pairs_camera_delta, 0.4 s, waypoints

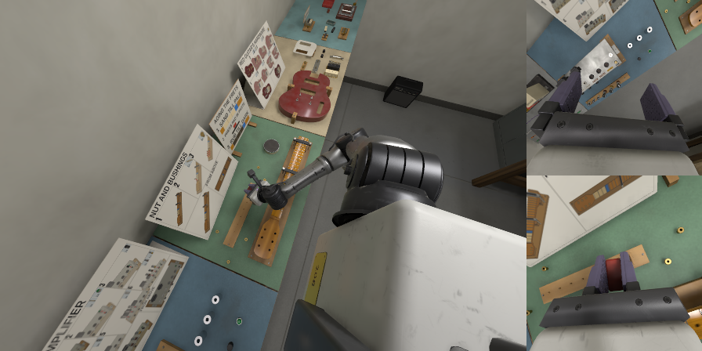R -57 65 823, -59 -8 80, 58 -73 36, 21. L -261 476 173, -18 17 97, 93 -29 22, 94. Base. Head -69 66. Camera 890, 0 -41 -91

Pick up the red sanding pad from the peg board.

R: position x=+92 y=+0 z=-8 rotation rx=-0.9 ry=-4.7 rz=-8.1 grip=-21 | L: position x=+0 y=+0 z=+0 | base forward=+0 left=+0 turn_left=+0.0 | head pan=+0.1 tilt=+0.0
